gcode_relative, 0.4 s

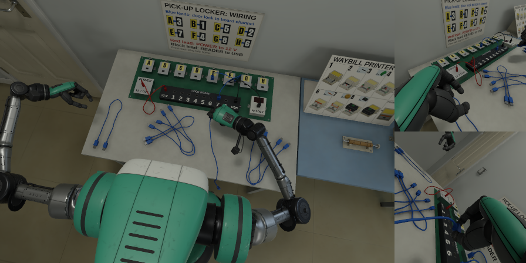R 485 -87 141, 38 41 -83, 19 84 51, 2, tips 16 35 124, 15 60 126, 7 45 62, -10 43 56, -22 42 51. L 424 431 215, -19 -58 -79, -92 38 -5, 9, tips 15 -29 124, 15 -64 126, 7 -43 74, -10 -40 66, -21 -39 59. Base. Camera 98 -89 1061, 31 6 -95, 17 -98 0

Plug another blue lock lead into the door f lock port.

T1 G91 G1 X39.3 Y7.6 Z4.2 A6.1 B8.4 C-25.7 S0.0
T2 G91 G1 X0.0 Y0.0 Z0.0 A0.0 B0.0 C0.0 S9.4
